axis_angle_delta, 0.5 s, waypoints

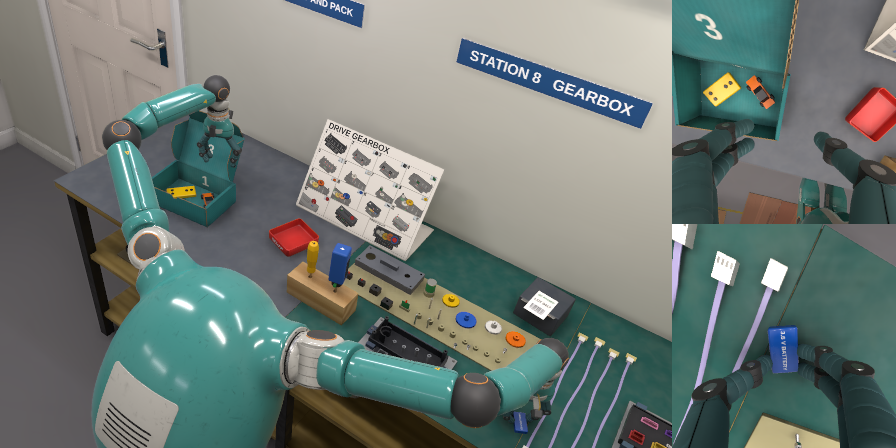R 411 -623 17, 0 -1 -100, -46 89 -1, 25, tips 0 -21 145, 12 21 146, -12 22 147. L 525 441 212, 1 0 -100, 25 -97 0, 65, tips 0 42 145, 12 -41 146, -12 -40 147. Base. Camera -578 -638 1273, 66 39 -64, 57 -82 9

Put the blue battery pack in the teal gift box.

right position: 0.2 0.9 7.7; rotation: -0.09 -0.04 -1.00 0.5; gripper: 1.0; thumb: 0.0 1.3 -0.4; index: 0.0 -1.1 -0.3; middle: 0.0 -1.1 -0.3
left position: 0.0 0.0 0.0; gripper: 6.5; thumb: 0.0 0.0 0.0; index: 0.0 0.0 0.0; middle: 0.0 0.0 0.0
base: 0.0 0.0 0.0
